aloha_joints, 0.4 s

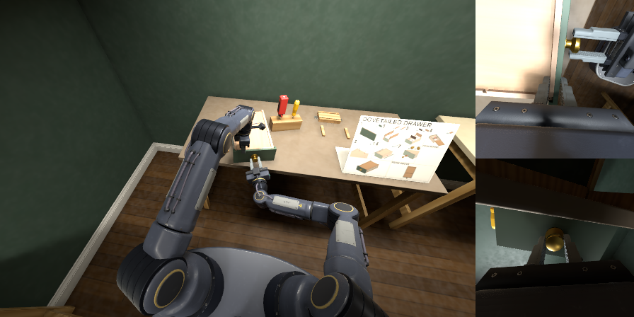R joints 31 110 49 85 139 61 96, 635 20 847, 97 25 -1, -24 92 -30, 31. L joints -18 74 -22 43 1 67 115, 656 90 898, 0 1 -100, -97 -25 0, 18. Torso joints 574. Base. Camera 49 13 1582, 62 11 -78, 17 -99 0
[-0.307, 1.300, -0.381, 0.757, 0.018, 1.173, 2.000, 0.17, 0.536, 1.920, 0.860, 1.480, 2.424, 1.067, 1.683, 0.28, 0.574, 0.000, 0.000, 0.000]

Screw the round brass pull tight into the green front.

[-0.305, 1.301, -0.380, 0.749, 0.020, 1.183, 2.002, 0.00, 0.548, 1.928, 0.869, 1.484, 2.406, 1.060, 2.430, 0.00, 0.573, 0.000, 0.000, 0.000]
